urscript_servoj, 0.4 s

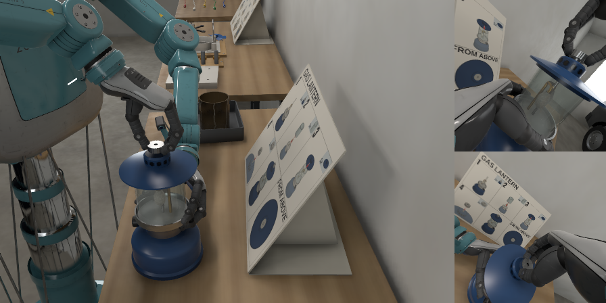R joints 109 39 -116 119 55 -58 80, 463 -119 249, -1 0 -100, 97 26 -1, 19, tips 16 31 124, 24 65 125, 6 66 125. L joints 55 15 -99 68 67 17 74, 464 -117 106, -16 -95 -26, -99 17 1, 95, tips 15 11 123, 22 -104 124, 4 -95 126. Torso joints 439. Base. Camera 858 -667 608, -37 79 -49, 91 42 -2
servoj([1.8994, 0.6785, -2.0276, 2.0833, 0.9644, -1.0042, 1.3918]) # right
rq_move(203) # right
set_thumb([0.016, 0.031, 0.124]) # right
set_index([0.024, 0.065, 0.125]) # right
set_middle([0.006, 0.066, 0.125]) # right
servoj([0.9532, 0.2611, -1.7364, 1.1831, 1.1778, 0.3043, 1.2956]) # left
rq_move(3) # left
set_thumb([0.015, 0.011, 0.123]) # left
set_index([0.022, -0.104, 0.124]) # left
set_middle([0.004, -0.095, 0.126]) # left
set_torso([0.439])
set_base([0.000, 0.000, 0.0000])

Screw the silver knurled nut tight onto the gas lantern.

servoj([1.8359, 0.4044, -1.9356, 1.9454, 1.1153, -1.5941, 2.1774]) # right
rq_move(244) # right
set_thumb([0.015, 0.044, 0.120]) # right
set_index([0.023, 0.059, 0.124]) # right
set_middle([0.006, 0.057, 0.122]) # right
servoj([0.9492, 0.2650, -1.7269, 1.1913, 1.1811, 0.2980, 1.2826]) # left
rq_move(43) # left
set_thumb([0.015, -0.001, 0.125]) # left
set_index([0.020, -0.079, 0.127]) # left
set_middle([0.006, -0.093, 0.126]) # left
set_torso([0.438])
